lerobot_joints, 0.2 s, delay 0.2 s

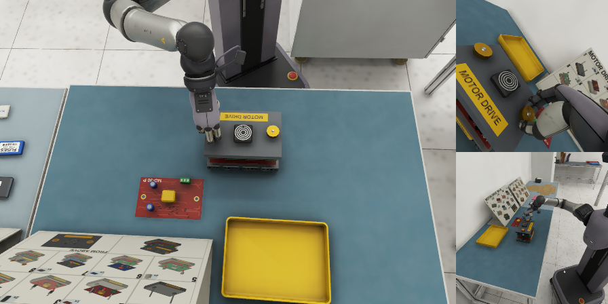R joints 154 106 44 124 -119 -86 43, 413 -379 120, -2 1 -100, 92 -40 -2, 19, tips 10 24 104, 19 56 105, 4 56 105, -9 35 47. Torso joints 623. Base. Camera 717 -472 775, -34 13 -93, 47 88 -5
{"j1.pos": 153.6, "j2.pos": 106.3, "j3.pos": 43.9, "j4.pos": 123.9, "j5.pos": -119.2, "j6.pos": -86.0, "j7.pos": 42.9, "grip.pos": 24, "thumb_x.pos": 9.9, "thumb_y.pos": 24.2, "thumb_z.pos": 104.1, "index_x.pos": 19.4, "index_y.pos": 56.4, "index_z.pos": 105.2, "middle_x.pos": 4.4, "middle_y.pos": 55.7, "middle_z.pos": 104.7, "ring_x.pos": -8.7, "ring_y.pos": 35.3, "ring_z.pos": 47.0, "t1.pos": 622.6, "forward.pos": 0.0, "left.pos": 0.0, "turn_left.pos": 0.0}

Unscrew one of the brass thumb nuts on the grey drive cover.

{"j1.pos": 150.9, "j2.pos": 103.9, "j3.pos": 47.0, "j4.pos": 104.1, "j5.pos": -79.1, "j6.pos": -77.7, "j7.pos": -30.5, "grip.pos": 5, "thumb_x.pos": 14.7, "thumb_y.pos": 39.1, "thumb_z.pos": 99.1, "index_x.pos": 18.6, "index_y.pos": 48.8, "index_z.pos": 103.2, "middle_x.pos": 5.3, "middle_y.pos": 47.9, "middle_z.pos": 101.7, "ring_x.pos": -8.7, "ring_y.pos": 36.1, "ring_z.pos": 47.1, "t1.pos": 622.7, "forward.pos": 0.0, "left.pos": 0.2, "turn_left.pos": 0.0}
